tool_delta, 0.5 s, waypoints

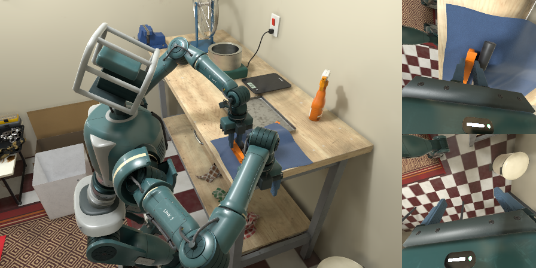R 150 672 575, 0 100 0, 94 0 33, 110. L 121 727 883, -1 100 1, 94 0 34, 19. Base. Camera 1647, -1 61 79, 100 1 0

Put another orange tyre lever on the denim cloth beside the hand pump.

R500500500 L500501504500500500497
